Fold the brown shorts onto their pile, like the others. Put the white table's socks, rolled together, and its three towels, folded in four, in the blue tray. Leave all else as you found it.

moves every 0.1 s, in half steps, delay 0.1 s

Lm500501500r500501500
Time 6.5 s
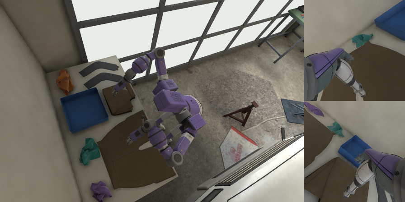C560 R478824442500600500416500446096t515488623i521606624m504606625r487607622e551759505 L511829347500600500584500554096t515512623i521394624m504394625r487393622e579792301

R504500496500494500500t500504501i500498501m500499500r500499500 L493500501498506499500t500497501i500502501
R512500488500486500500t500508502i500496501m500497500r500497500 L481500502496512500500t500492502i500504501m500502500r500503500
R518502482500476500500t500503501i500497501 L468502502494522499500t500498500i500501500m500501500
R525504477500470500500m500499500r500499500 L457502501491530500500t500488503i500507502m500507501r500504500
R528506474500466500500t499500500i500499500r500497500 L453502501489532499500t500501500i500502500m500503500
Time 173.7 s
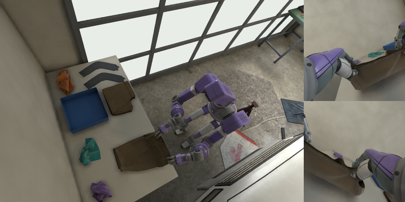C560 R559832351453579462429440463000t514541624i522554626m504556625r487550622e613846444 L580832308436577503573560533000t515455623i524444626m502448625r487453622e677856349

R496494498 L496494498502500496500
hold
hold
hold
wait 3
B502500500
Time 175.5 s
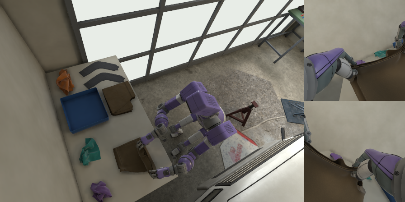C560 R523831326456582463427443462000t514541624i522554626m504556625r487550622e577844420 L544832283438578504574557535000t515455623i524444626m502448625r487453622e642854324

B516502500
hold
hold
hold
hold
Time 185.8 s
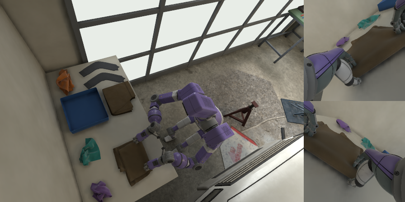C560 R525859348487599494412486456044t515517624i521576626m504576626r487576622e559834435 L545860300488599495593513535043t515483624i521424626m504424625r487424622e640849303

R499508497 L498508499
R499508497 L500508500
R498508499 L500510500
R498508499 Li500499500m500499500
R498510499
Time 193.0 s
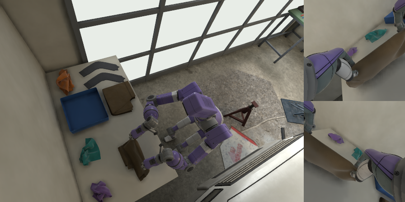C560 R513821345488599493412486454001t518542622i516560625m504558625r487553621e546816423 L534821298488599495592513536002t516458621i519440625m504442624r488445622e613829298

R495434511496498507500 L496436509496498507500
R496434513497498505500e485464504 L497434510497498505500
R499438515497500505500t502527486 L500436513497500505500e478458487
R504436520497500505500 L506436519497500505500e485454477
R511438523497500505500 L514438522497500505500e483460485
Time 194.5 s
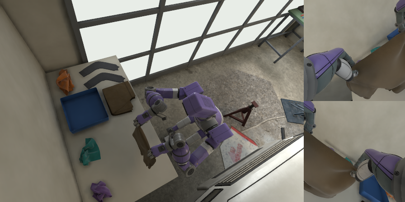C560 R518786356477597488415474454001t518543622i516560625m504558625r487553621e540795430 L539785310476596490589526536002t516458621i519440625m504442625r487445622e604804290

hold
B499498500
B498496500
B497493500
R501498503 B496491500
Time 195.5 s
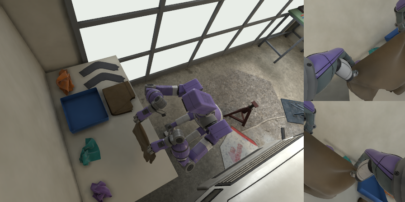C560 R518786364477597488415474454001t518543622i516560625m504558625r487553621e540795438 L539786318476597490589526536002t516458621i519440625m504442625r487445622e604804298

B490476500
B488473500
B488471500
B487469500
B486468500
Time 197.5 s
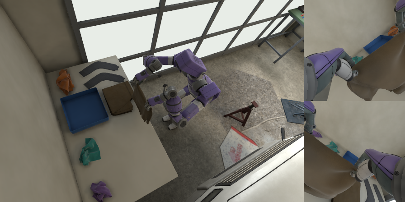C560 R513786447477597488415474454001t518543622i516560625m504558625r487553621e534795523 L534786400476597490589526536002t516458621i519440625m504442625r487445622e599805382

B483461500
B484462500
B485463500
B485465500
B485466500
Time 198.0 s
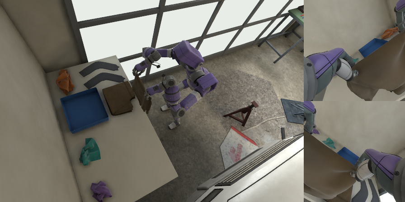C560 R511786467477597487415474454001t518543622i516560625m504558625r487553621e533795540 L533786420476596490589526536002t516458621i519440625m504442625r487445622e598804399

B486468500
B487470500
B488472500
B489474500
B490476500
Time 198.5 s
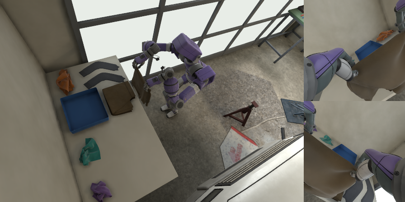C560 R510786486477597488415474454001t518543622i516560625m504558625r487553621e532795561 L532786439476597490589526536002t516458621i519440625m504442625r487445622e597804420

B491479500
B492481500
B493484500
B494486500
B495488500
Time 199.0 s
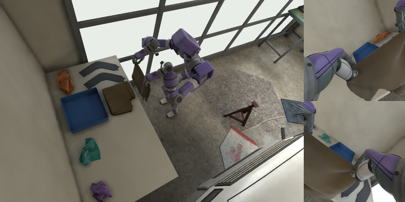C560 R510786496477597487415474454001t518543622i516560625m504558625r487553621e531795570 L531786450476597490589526536002t516458621i519440625m504442625r487445622e596804429

B497491500
B498494500
hold
hold
hold
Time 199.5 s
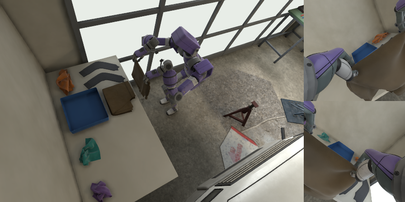C560 R509786501477597487415474454001t518543622i516560625m504558625r487553621e531795574 L531786454476597490589526536002t516458621i519440625m504442625r487445622e596804434

hold
hold
hold
R503512499e499498511 L503512499e512502490
R504528496501500498500e502496519 L504528496501500498500e522504478
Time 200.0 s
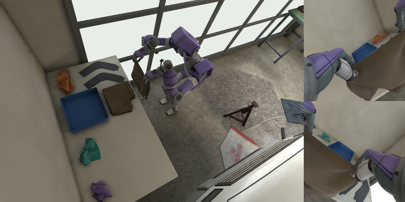C560 R509786501477597488415474454001t518543622i516560625m504558625r487553621e531795574 L531786454476597490589526536002t516458621i519440625m504442625r487445622e596804434

R505542494502500496500e503508517 L505542494502500496500e532508471
R505550494503500495500e505520509 L505550494503500495500e535510470
R504554496503500495500 L505554494503500495500e536510473
R504554496503500495500 L505556494503500495500e535510475
R503554495503500495500 L505554494503500495500e531516482
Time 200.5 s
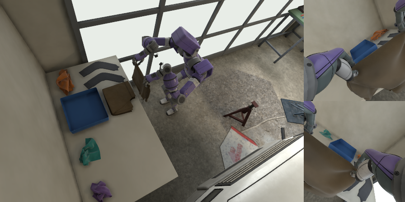C560 R511797499480597489414478453001t518543622i516560625m504558625r487553621e532798578 L532797453479597491590523537002t516458621i519440625m504442625r487445622e603807427

R503554495503500495500 L504554493503500495500
R503554495503500495500 L503554495503500495500
R502554496503502495500 L502556496504500493500m501510496
R499556497503502495500 L499556497504498493500
R496554496503500495500 L496554496503498495500t503473486r500502499
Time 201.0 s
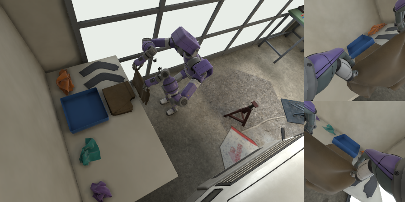C560 R512811498485599492413483453001t518543622i516560625m504558625r487553621e534805579 L533811452484599494591517537002t516458621i519440625m504442625r487445622e610813425

R482546491 L483546489502500496500
R468536484501500498500 L469536482
R457528479 L457526479
R452520479 L453522477
R451516478 L452518476
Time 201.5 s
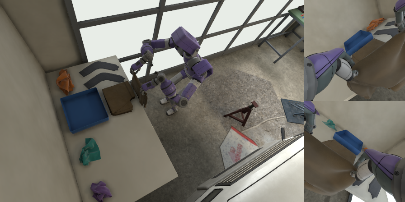C560 R506823495488599494413487453001t518542622i516560625m504558625r487553621e535810578 L527823449488599495592513538002t516458622i519440625m504443625r487445622e611817426

R452514476500500500500 L452514476500500500500
R452512476501500498500 L452510476501500498500
R453510477502500496500 L453510477502500496500
R461506483 L462506481
R473502487 L473502487
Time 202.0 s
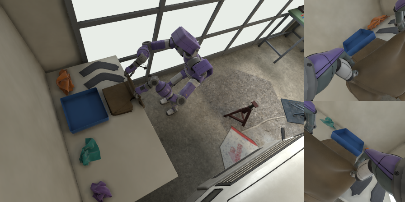C560 R493827489490599495413489453001t518542622i516560625m504558625r487553621e535810572 L515827442490599496592511538002t516458622i519440625m504443625r487445622e606815430

R487498494500500500500 L487498494500500500500
hold
hold
hold
hold
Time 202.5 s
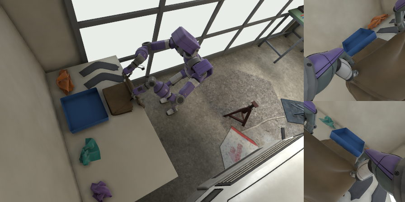C560 R490827487491599495413490452001t518542622i516560625m504558625r487553621e535809569 L511827441491599496592510538002t516458622i519440625m504443625r487445622e603814431

hold
B503500500
B513500500
B528500500
B543499501
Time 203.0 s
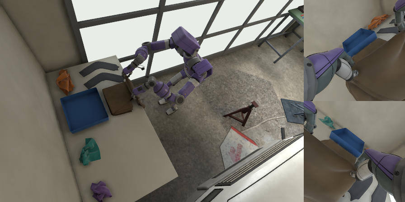C560 R489827487491599495413489452001t518542622i516560625m504558625r487553621e533809569 L510827440490599496592511538002t516458622i519440625m504443625r487445622e602814430

B554499501
L496502498 B560500501
Lt503472486 B559500500
B554500500
Li501522491 B545500500
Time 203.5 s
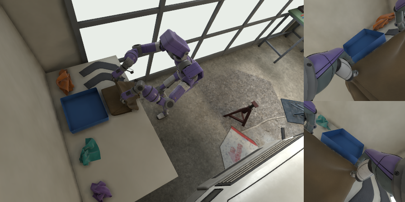C560 R464827474491599495413490452001t518542622i516560625m504558625r487553621e509809557 L486827428490599496592510538002t516458622i519440625m504442625r487445622e578814418

Lt503472485m501511495r500502499 B530500501
B515500501
R505494503 Lt500470484i491519492r500503499
hold
Lm500512494
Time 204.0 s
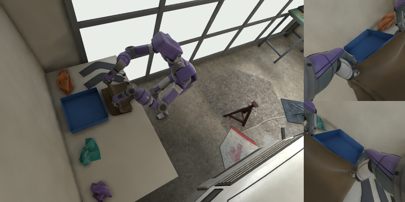C560 R452827468491599495413490452001t518542622i516560625m504558625r487553621e496809550 L473827421491599496592510538002t520459623i527442626m505442626r487447622e566814412

Lt500469484i493521491
hold
Li495522490m500512495
Li497523490r501502500
Lm501513494
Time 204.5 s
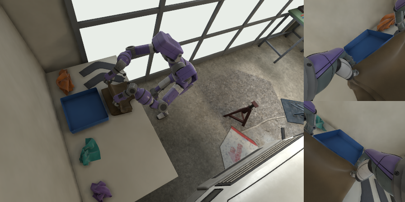C560 R452827468491599495413490452001t518542622i516560625m504558625r487553621e496809550 L474827421490599496592510538002t518458623i522441626m504442626r487448621e566814412

Li500524489
Lt503469483
hold
hold
hold
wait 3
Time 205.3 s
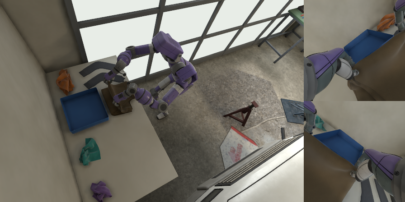C560 R452827468491599495413490452001t518542622i516560625m504558625r487553621e496809550 L474827421490599496592510538001t518458623i519441626m505444625r488449622e566814412

hold
R500500500 L499500502
R496506498501500498500 L496506500502500496500
R492514498503500495500 L490514497503500495500
R486520497504500491500 L486520497504500493500
R484524496505500489500 L484524496503500490500
R484526496505502489500 L484528496504500488500
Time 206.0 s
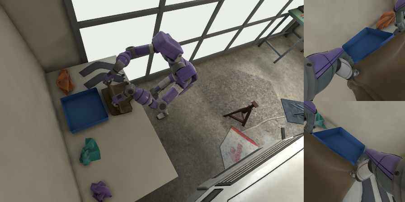C560 R450830467496600497413495452001t518542622i516560625m504558625r487553621e496809549 L472830421495600498592506538001t518458623i519441626m505444625r488449622e564814413

R484528496507502490500 L484528496504500487500
R483528498507502490500 L484528496505500489500
R484528496505500489500t502528485 L482528496505500489500
R484528496506500487500 L484530496504500487500
R484528496507500486500 L484528496505500485500
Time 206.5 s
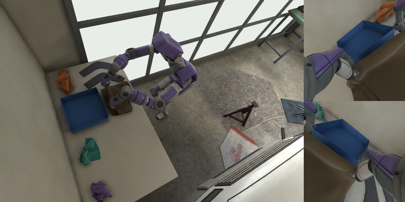C560 R446838467506600503412506453001t518542622i516560625m504558625r487553621e497808543 L467838420506600503592494538001t518458623i519441626m505444625r488449622e559812418

R484530496509500487500 L484528496505500485500
R485530495509500487500 L485530495505500485500
R485528495508500484500 L485528495508500484500
R485528495508502484500 L485530495508500484500
R488522496505502489500 L488522496504500488500
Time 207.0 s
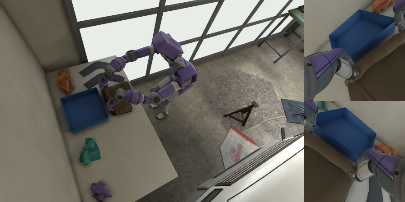C560 R443845466520597510414522454001t518542622i516560625m504558625r487553621e497805533 L464845419521597509590477537001t519459623i519441626m505444625r488449622e551806425

R494516499505500494500 L495516497502500492500
R497508501 L498508499
hold
R500502500500500500500
hold
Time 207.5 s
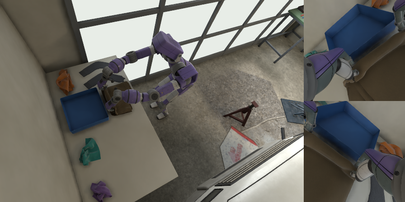C560 R442848465524596513415527454001t518542622i516560625m504558625r487553621e498803528 L463848419525596510589473536001t519459623i519441626m505444625r488449622e547802430

hold
R493498496501500498500 L493500496501500498500
R486496493 L486498493
R480494490502500496500 L480494490502500496500
R482494491t501525487i504479492m501491496 L484494492t501469483i500523490m500511495
R487494494498500504500t500518492i504483494m500493497 L489492495498500504500t500477489i501518493m500508496r500499500
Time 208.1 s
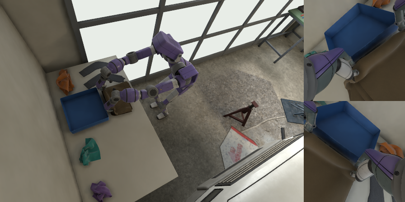C560 R439847464526595514416530455001t518542622i516560625m504558625r487553621e499799523 L460847418527595512588470536001t519459623i520441626m505444625r488449622e542795435

R496498498495500511500t499516494i502485495m500494498 L496498496495498511500t497493497i499508497m500502498r500495500
R500498500493500514500t497511496i500489496m500496498r500501500 L499500497493498514500t495506501i497500499m500496500r500492500
R502500501492500516500t496500499i501496498m500500499r500505500 L502500501492500516500t495506501m500498500
R499498502490500520500t496492501i501501499m500503500r500509500 L502498501492500521500t495508501i500497500m499495500r500494500
R499498502488500525500t496492502i501501500r500507500 L503498499489500526500t496506500m499497500
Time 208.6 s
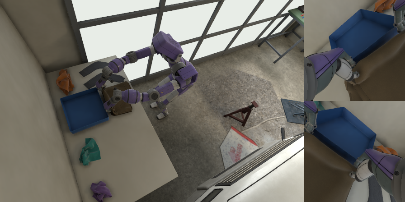C560 R438847463514599508413516453008t517537623i521560625m504560625r487558621e498804530 L459847417515599506591484538011t515466624i521440625m504440625r488440622e548804427

R500496500484500528500t497492501i500503500m500504500r500505500e498536564 L503496499488500530500t498506500i500496500m500497500r500496500
R502496501483500530500t497494500i500504500m500504500r500503500 L502496501489500532500t500503500i500498500e547546463
R499496502482500531500t498495500i500503500r500503500 L499496502489500532500t501501500m500498500r500498500
R498496499482500531500t500498500i500502500m500502500r500503500 L498496499489502532500t501501500i500498500m500497500r500497500
R496496498483500530500t501500500i500501500 L496496498487502531500
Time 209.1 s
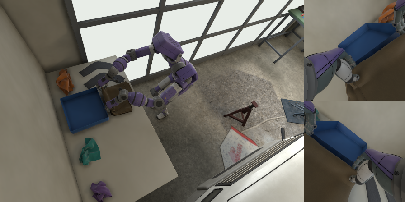C560 R437845463489599495413488453022t514528624i521564625m504565625r487564621e498811542 L458845416489599495592512538020t514471624i521436626m504436625r488436622e558814420

R495496497483500530500t501499500i500502500m500502500r500503500 L495496497486500533500t501502500i500498500m500498500r500497500
R493496496483500530500 L491496496486500533500m500498500
R491496496483500530500t500498500i500503500m500503500r500503500 L489496495489500532500t500502500i500498500m500498500r500498500
R489492495487500527500i500502500m500502500 L489492495489500528500t500502500i500498500m500498500
R489488495489500522500t500498500i500502500m500502500 L489488495491500522500t500502500i500498500m500498500r500498500
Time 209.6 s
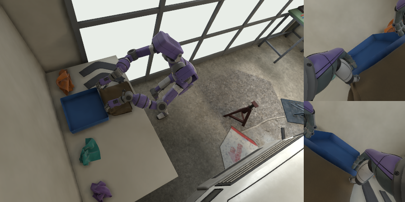C560 R434844461463591480420458457026t515526624i521568625m504568625r487568621e501819550 L455844415462591484584542535025t515474624i521433626m504433625r488432622e567823418

R489482495 L489482495
R492478494t500498500i500501500m500501500r500501500 L491476496t500502500i500498500m500498500r500498500
R493472496501500498500i500501500 L493472496501500498500m500499500
R496472498e487478498 L496474498502500496500e489478490
R498478499501500498500 L498480499
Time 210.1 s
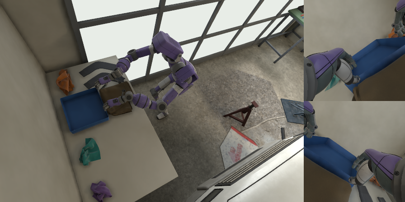C560 R431838460458588478423452458030t515524624i521569625m504569625r487570621e501820550 L453838414456588482581548533030t515476624i521430626m504430625r488430622e567824418

R498486499501500498500 L498484499
R500494500
hold
hold
hold
R496494504502494496500i500501500m500501500r501501500 L521488495500504496500t500501500i500499500m500499500r500499500
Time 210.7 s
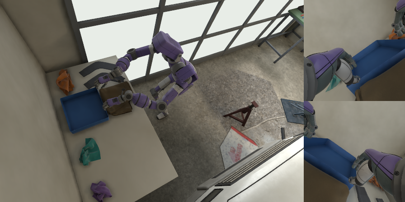C560 R431835460459588478422453458031t515524624i521570625m504569625r487570621e500817550 L452836414457588482582547534031t515476624i521430626m504430625r488429622e566821417

R494488508504488493500t500498500i500502500m500502500r501502500 L544474488502510492500t500502500i500498500m500497500r500498500
R493482514506484492500r500502500 L565458481503514490500t500503500i500497500m500497500r500497500
R494484517507480490500t500498500i500502500m500502500r500502500 L577456480504518488500r500498500
R493482519508478488500i500501500 L587460478504520487500t500503500i500497500m500497500r500497500
R495488520508478488500t501498500i500501500m500502500r500502500 L591470478505520485500m500498500r500498500
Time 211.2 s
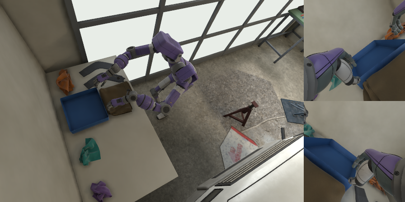C560 R430833462466591477425459448034t514522624i521572625m504572625r488572621e498812553 L465828411461591487587541526036t515479624i521427626m504427625r488427622e575818407

R496492518508478488500r500501500 L594484477505518485500t500503500i500497500m500497500r500497500
R497496521510480489500i500501500r500501500 L598492477503518486500
R497498519509482491500t500499500 L597498479502518487500t500503500i500498500m500497500r500498500e587472460
R499498520509482491500t500499500i500501500m500501500r500501500 L597500479502518487500r500498500e589466464
R499498520512482490500i500501500 L598500477503518486500t500503500i500498500m500498500r500498500
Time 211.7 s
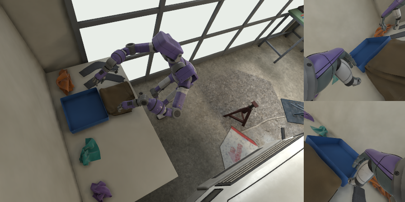C560 R430831468480596480434472431038t515520624i521573625m504574625r488574621e495805556 L492824405471596495595529511045t514483624i521423626m504423625r488423622e600810393

R501498521512484490500t500499500i500501500r500501500 L598500477503518486500i500498500r500498500
R502500519511484492500t500499500i500501500r500501500 L598498477502518487500t501502500i500497500m500498500r500498500
R502500519509484491500 L592500481504516488500t501502500r500498500
R502500514508488493500 L572500484503512490500
R502500510504492496500 L550500489501510494500t500501500
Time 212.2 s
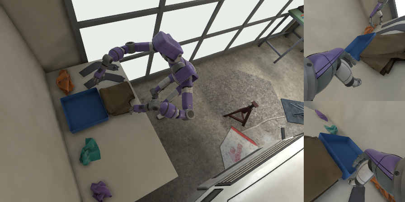C560 R430831473490599486442483420040t515519624i521575625m504574625r488575621e494802556 L515824400480598500598520498050t515486624i521420626m504420626r488420622e619802390

L525500495
hold
L500502500501500498500
hold
L500500500 B501500499
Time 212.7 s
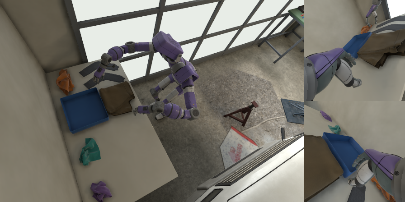C560 R431831474492599488445486418040t515519624i521575625m504574625r488575621e494801556 L521824399483599501598517494051t515486624i521420626m504420626r488419622e625799390

B508501493
B522501481
B539502468
R491508496501500498500 B551502459
B557502454
